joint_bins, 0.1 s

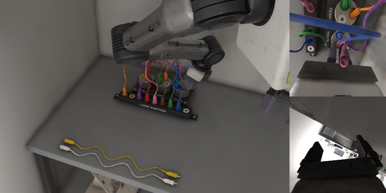R joints -31 5 -15 124 41 -103 32, 128 -66 983, -36 61 -71, -31 -79 -53, 94. L joints 46 21 -97 88 29 -85 134, 424 104 913, 25 30 -92, 78 -63 1, 11. Torso joints 681. Base. Camera -582 568 1827, 71 -22 -66, -29 -96 0

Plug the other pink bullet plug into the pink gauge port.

128 128 128 128 128 128 128 255 128 128 128 128 128 128 128 0 128 128 128 128
